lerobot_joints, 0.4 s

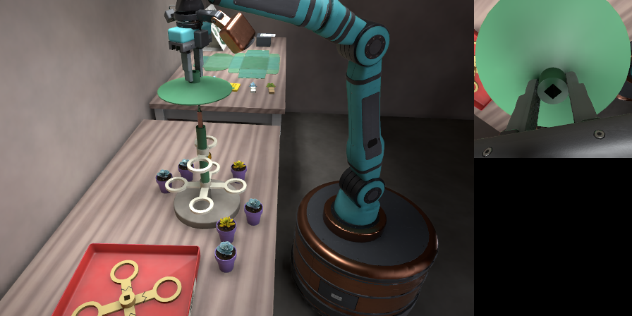R joints -6 8 66 0 105 -127, 707 69 450, 0 0 -100, -73 -68 0, 31. Base. Camera 779 913 747, -18 -81 -56, -97 22 -1
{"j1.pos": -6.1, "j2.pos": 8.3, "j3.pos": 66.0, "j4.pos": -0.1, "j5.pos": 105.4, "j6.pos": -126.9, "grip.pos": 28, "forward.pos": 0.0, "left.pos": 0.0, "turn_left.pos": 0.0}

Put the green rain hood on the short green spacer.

{"j1.pos": -7.4, "j2.pos": 6.7, "j3.pos": 72.0, "j4.pos": -0.1, "j5.pos": 101.1, "j6.pos": -125.9, "grip.pos": 23, "forward.pos": 0.0, "left.pos": -0.1, "turn_left.pos": 0.0}
